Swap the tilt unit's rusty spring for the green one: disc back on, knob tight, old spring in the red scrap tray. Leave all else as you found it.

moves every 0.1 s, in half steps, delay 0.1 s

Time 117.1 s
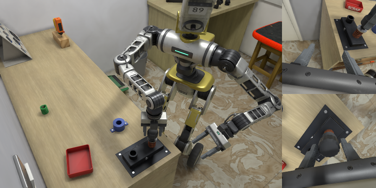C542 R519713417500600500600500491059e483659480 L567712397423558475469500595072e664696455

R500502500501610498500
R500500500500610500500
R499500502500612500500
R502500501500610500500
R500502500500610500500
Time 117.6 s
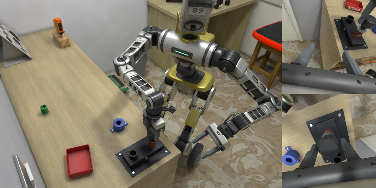C542 R519713418500600500542500409059e483661480 L567712397423558475469500595072e664696455

R500500500502610501500e504512500
R500500500500610500500
R500500500500612500500
R500500500500612500500
R500500500500610500500
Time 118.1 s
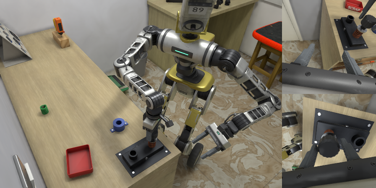C542 R519713418500600500443500418059e483663480 L567712397423558475469500595072e664696455

R500500500500610500500
R500500500500610500500
R500500500500610500500
R500502500502610501500
R500502500502610501500
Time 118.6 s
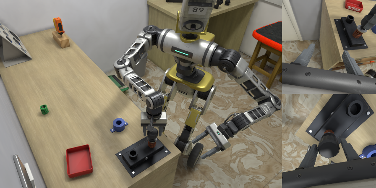C542 R519713417500600500400500497059e483664480 L567712397423558475469500595072e664696455

R500500500500612500500e504516500
R500500500500612500500
R500500500500610500500
R500500500500610500500
R500500500500610500500
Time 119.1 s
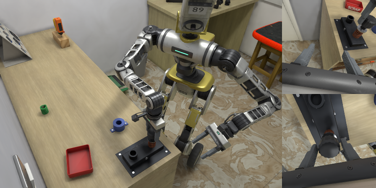C542 R519713417500600500457500590059e484668480 L567712397423558475469500595072e664696455

R500500500500610500500
R500500500502610501500
R500500500502610501500
R500500500500604500500
R500502500500566500500
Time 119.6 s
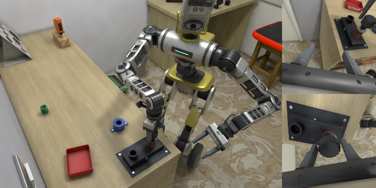C542 R519713417500600500555500583059e486670480 L567712397423558475469500595072e664696455

hold
hold
R500500500500500500460
R500500500500500500460
R500500500500500500460
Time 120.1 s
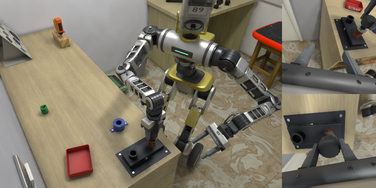C542 R520714418500600500571500571047e486671480 L567712397423558475469500595072e664696455

R498500499500500500490
R498500499500492500490
R498498499500456500490
R498498499498416499500
R498498499498398499500
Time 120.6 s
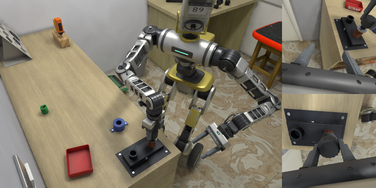C542 R520714418500600500553500585047e486671480 L567712397423558475469500595072e664696455

R498496499498394499500
R498496499498392499500
R498496499498392499500e496492500
R498496499498394499500
R498496499499394497500
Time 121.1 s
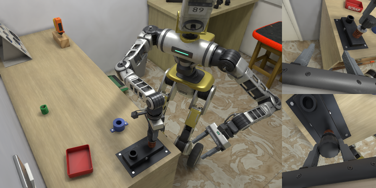C542 R520714418499600500457499591047e485668480 L567712397423558475469500595072e664696455

R498496499499394497500
R498496499499394497500
R498496499499394497500
R500496500499394497500
R500496500499394497500
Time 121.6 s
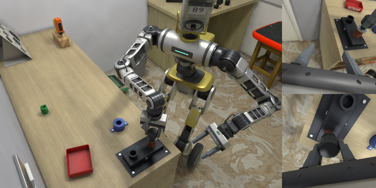C542 R520714418499600500401499514047e484665480 L567712397423558475469500595072e664696455

R500496500501394498500
R500496500501394498500
R500496500501394498500
R500496500501394498500
R500496500501394498500
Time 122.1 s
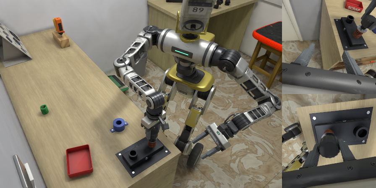C542 R519714418499600499435499424047e483663480 L567712397423558475469500595072e664696455

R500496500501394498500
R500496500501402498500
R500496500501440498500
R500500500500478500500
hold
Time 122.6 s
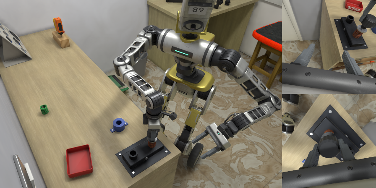C542 R519713418500600500506500400047e483661480 L567712397423558475469500595072e664696455

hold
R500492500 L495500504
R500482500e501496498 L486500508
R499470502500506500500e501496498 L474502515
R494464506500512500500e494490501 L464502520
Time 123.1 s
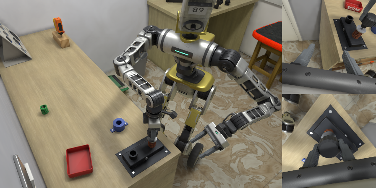C542 R519711417500600500507500400047e483660480 L566712398423558475469500595072e664696455

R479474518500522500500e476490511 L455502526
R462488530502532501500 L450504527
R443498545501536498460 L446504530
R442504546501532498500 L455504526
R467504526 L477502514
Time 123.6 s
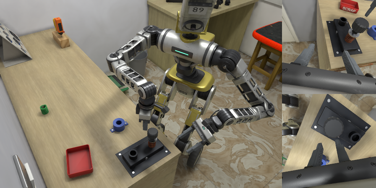C542 R510706425500600500480500402016e474659485 L552713405423558475469500595072e657702451

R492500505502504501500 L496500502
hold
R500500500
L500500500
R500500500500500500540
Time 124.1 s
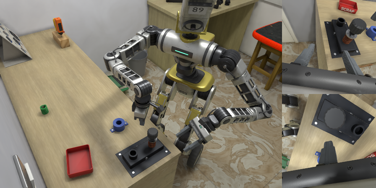C542 R507706427500600500476500403000e470660488 L551713406423558475469500595072e655703451

R500496500500506500540 L500500500
R501488498500512500540
R509484494500522500535
R517486487500532500500
R528492478500536500500
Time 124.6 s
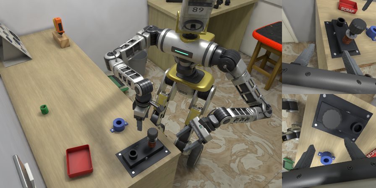C542 R509704426500600500464500407075e471659488 L551713406423558475469500595072e654703451

R539496468500538500500
R542498467500538500500
R537500471500538500500
R526506481499538502500
R514512490499536502500
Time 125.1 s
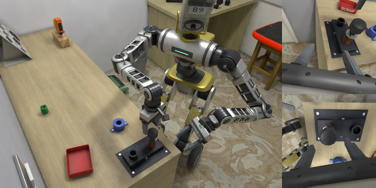C542 R518703419500600500433500426075e481658481 L551713406423558475469500595072e654703451

R506524494500536500500
R502536497500538500500
R500538500500538500500
R499534502500536500500
R500524500500532500500
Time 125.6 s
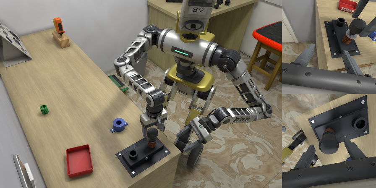C542 R519711418500600500411500454075e483661480 L551713406423558475469500595072e654703451

R500514500500524500500
R500504500500514500500
R500500500500506500500
R500500500
R500500500500500500485
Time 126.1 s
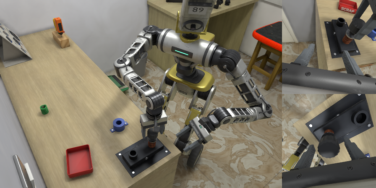C542 R519714418500600500405500469075e483663480 L551713406423558475469500595072e654703451

hold
hold
R500500500500528500500
R500500500500572500500
R500500500500600500500
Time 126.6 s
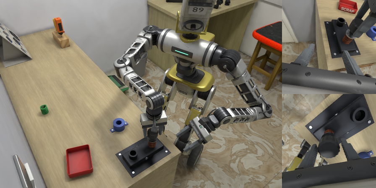C542 R519714418500600500401500484060e483663480 L551713406423558475469500595072e654703451

R500500500500606500500
R500500500500608500500e502512501
R500500500500608500500
R502500501502608501500
R502500501502608501500
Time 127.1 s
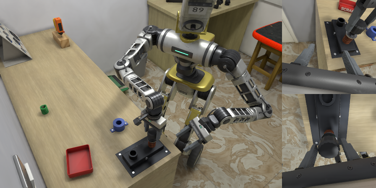C542 R519714418500600500434500575060e484666480 L551713406423558475469500595072e654703451

R500500500500608500500
R498500499500608500500e504516500
R498500499500608500500
R500502500502608501500
R500500500502580501500
